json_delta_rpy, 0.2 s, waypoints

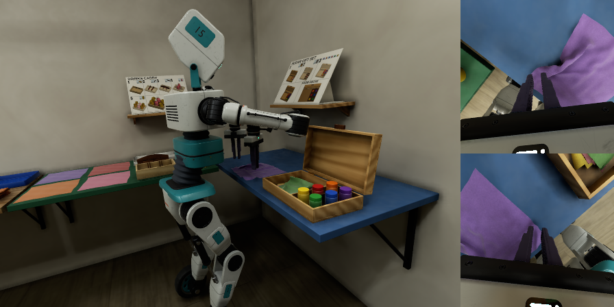R 299 -122 871, -1 -1 -100, -89 -46 1, 18. L 337 116 874, -1 0 -100, 67 -74 0, 18. Base. Camera -398 -1081 1234, 49 84 -23, 85 -51 -8

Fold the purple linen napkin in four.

{"right": {"position": {"x": 14.5, "y": -1.1, "z": 7.7}, "rotation": {"roll": 0.0, "pitch": 0.0, "yaw": -7.5}}, "left": {"position": {"x": 13.1, "y": 1.7, "z": 6.9}, "rotation": {"roll": 0.0, "pitch": 0.0, "yaw": 7.9}, "grip": 0.16}, "base": {"forward": 0.1, "left": -0.1, "turn_left": 0.0}}
